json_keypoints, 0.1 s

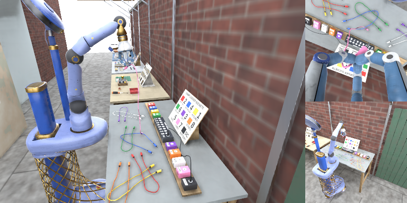R 407 -62 1394, 11 -9 -99, 11 99 -8, 0, tips 0 -8 133, 6 3 130, -6 7 134. Base. Camera 344 -1199 1618, 17 91 -38, 98 -19 -2
{"arm": {"points": [393.2, -50.6, 1513.0, 405.4, -71.9, 1395.1, 407.7, -52.1, 1393.5], "thumb": [0.0, -7.9, 133.0], "index": [6.2, 3.3, 129.5], "middle": [-5.9, 6.9, 134.0]}, "base": [0.0, 0.0, 0.000]}

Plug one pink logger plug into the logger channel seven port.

{"arm": {"points": [369.0, -44.4, 1565.4, 402.5, -78.9, 1454.9, 402.9, -57.4, 1450.5], "thumb": [0.0, 5.7, 122.6], "index": [-6.0, -3.7, 119.2], "middle": [11.5, -6.2, 116.4]}, "base": [-0.1, -0.1, 0.000]}
